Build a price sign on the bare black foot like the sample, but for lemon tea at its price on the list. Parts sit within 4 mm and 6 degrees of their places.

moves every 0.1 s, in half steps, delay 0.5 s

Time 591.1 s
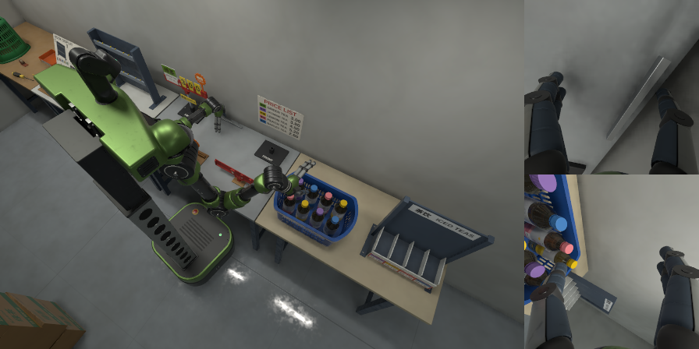C558 R551761408575539554507415552126t500425646i512574647m488574647e449785388 L430851570500600497525503597126t500575645i512426647m488426647e370780491

L497514500
L498512499
L498498499
hold
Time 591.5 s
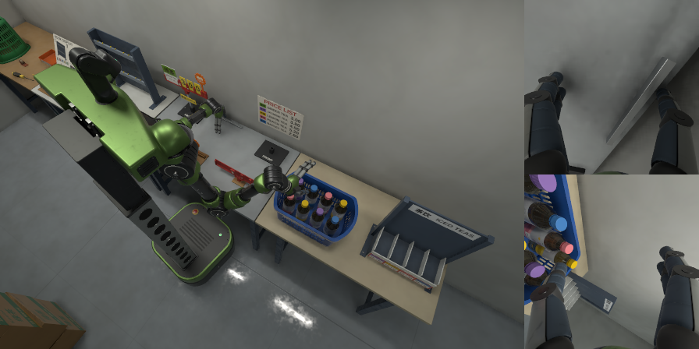C558 R551761408575539554507415552126t500425646i512574647m488574647e449785388 L430854570500600497525503597126t500575645i512426647m488426647e370780491

hold
hold
hold
hold
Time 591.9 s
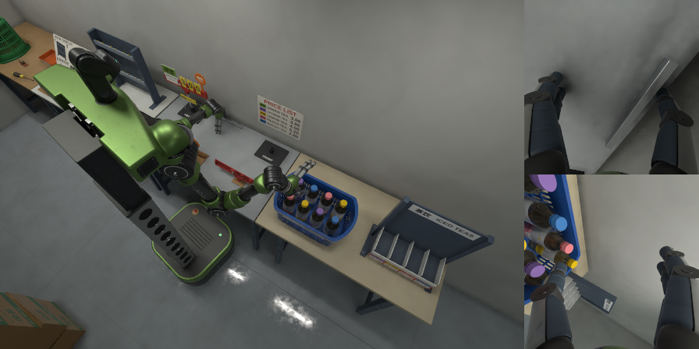C558 R551761408575539554507415552126t500425646i512574647m488574647e449785388 L430855571500600499525501597126t500575645i512426647m488426647e370780491

L490498499497502500500t500493500i500507500m500507500
L483494502496502502500t500488500i500512500m500512500
L477494502493502502500t500488500i500512500m500512500
L477496502t500488500i500511500m500511500
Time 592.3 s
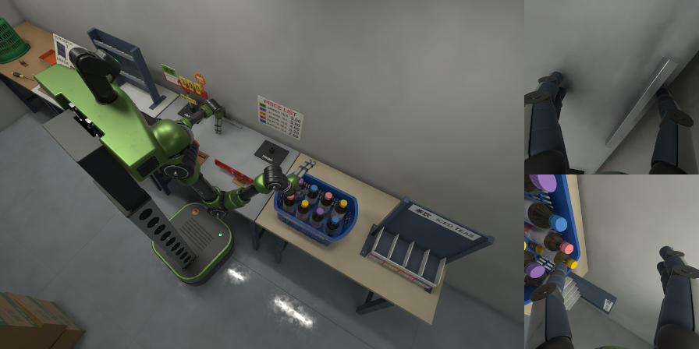C558 R551762408575539554507415552126t500425646i512574647m488574647e449785388 L430854571500600498525502597126t500575645i512426647m488426647e370780491

L484496500496500502500t500488500i500511500m500511500
L490498499t500488500i500511500m500511500
L497498503t500488500i500511500m500511500
L499500507t500488500i500511500m500511500
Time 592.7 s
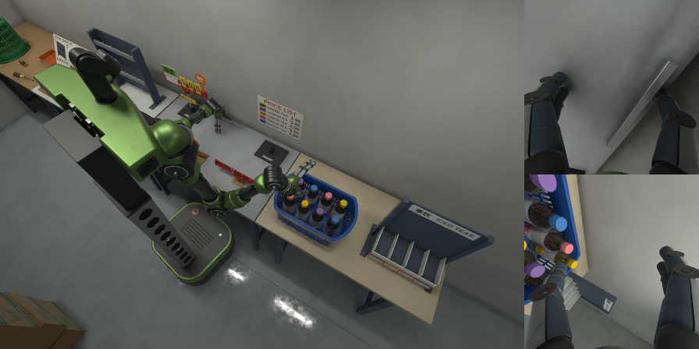C558 R551762408575539554507415552126t500425646i512574647m488574647e449785388 L429854571499600497525503597116t500568646i512435647m488435647e370780491

L502500510t500488500i500511500m500511500
L502500510t500488500i500511500m500511500
Lt500488500i500512500m500512500
L499500504t500488500i500512500m500512500
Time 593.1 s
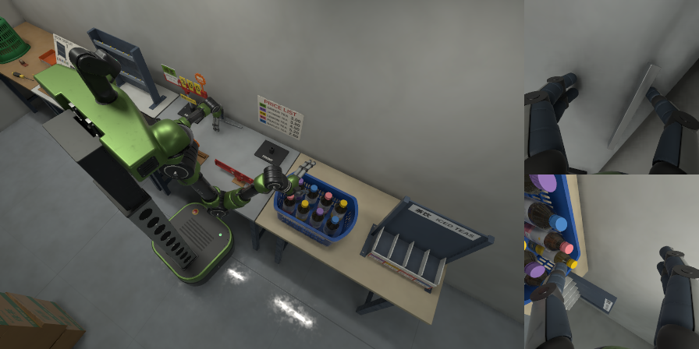C558 R551761408575539554507415552126t500425646i512574647m488574647e449785388 L427854571499600495526506597093t500556645i512446647m488446647e369780491

Lt500488500i500512500m500512500
Lt500488500i500511500m500511500
Lt500496499i500503499m500503499
Lt500491498i500507498m500507498
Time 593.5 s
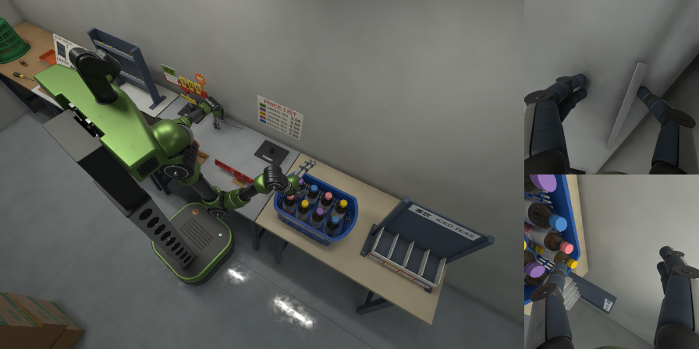C558 R551761408575539554507415552126t500425646i512574647m488574647e449785388 L427854572498600495526506597065t500542645i512460647m488460647e370779493

Lt500487496i500511497m500511497
L498498499t500487497
Lt500491498i500508499m500508499
Lt500507503i500495502m500495502
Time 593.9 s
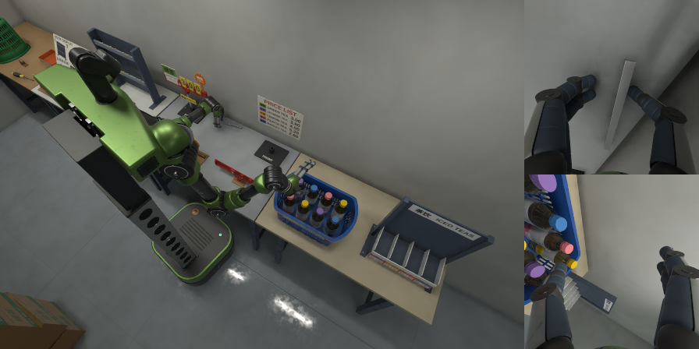C558 R551761408575539554507415552126t500425646i512574647m488574647e449785388 L427854573498600495526506597038t500528645i512473647m488473647e370779493

hold
hold
Lt500498501i500503501m500503501
Li500504500m500504500
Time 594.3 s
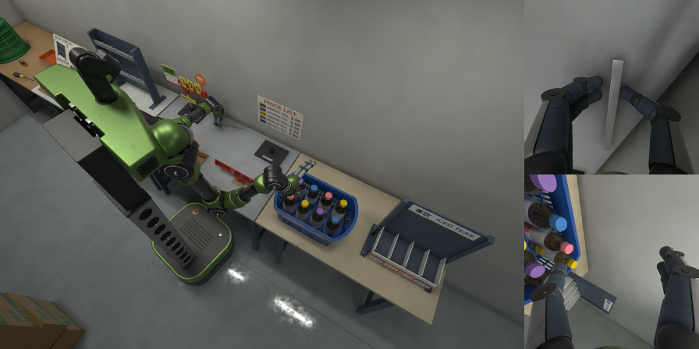C558 R551761408575539554507415552126t500425646i512574647m488574647e449785388 L427854573498600494525506597017t500517642i512483644m488483644e370779493

Li500505500m500505500
Lt500495500i500505500m500505500
Lt500495500i500505500m500505500
Lt500495500i500505500m500505500
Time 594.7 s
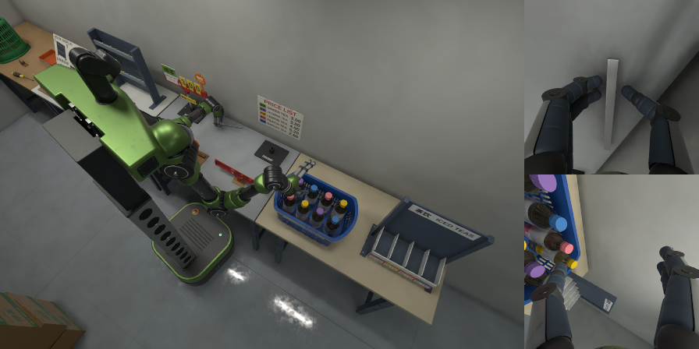C558 R551761408575539554507415552126t500425646i512574647m488574647e449785388 L427854573498600494526506597030t500524645i512477646m488477646e370779493

Lt500495500i500505500m500505500
Lt500495500i500505500m500505500
Lt500499500i500501500m500501500
Lt500495498i500504498m500504498
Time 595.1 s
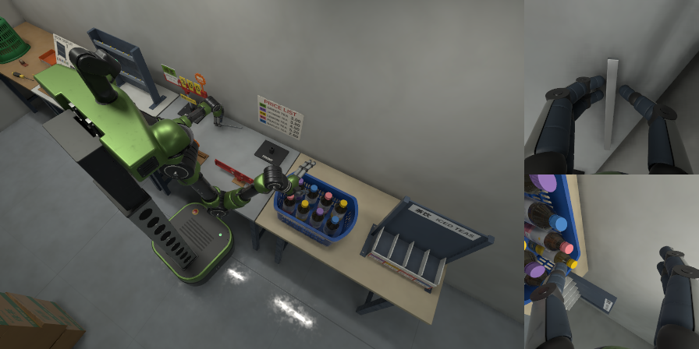C558 R551761408575539554507415552126t500425646i512574647m488574647e449785388 L427854573498600494526506597020t500519645i512482647m488482647e370779493

Lt500490495i500508496m500507496
Lt500487494i500511496m500510496
L498490499i500510496
L498474499m500510496
L501460496509504502500
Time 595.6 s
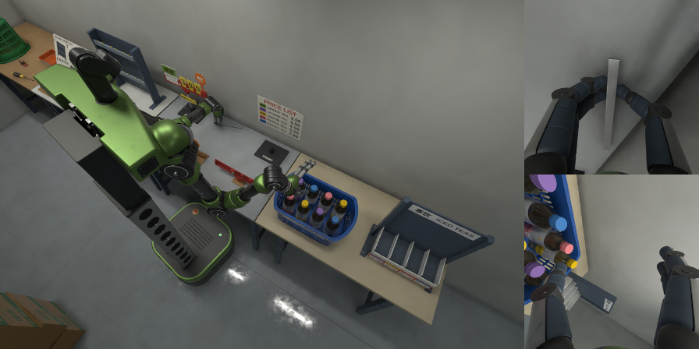C558 R551761408575539554507415552126t500425646i512574647m488574647e449785388 L427854573498600494525506597011t500515646i512486647m488487647e370779493

L505456491520508504500i500510496
L510454482533514507500
L517452473545520509500
L525448464551524511500
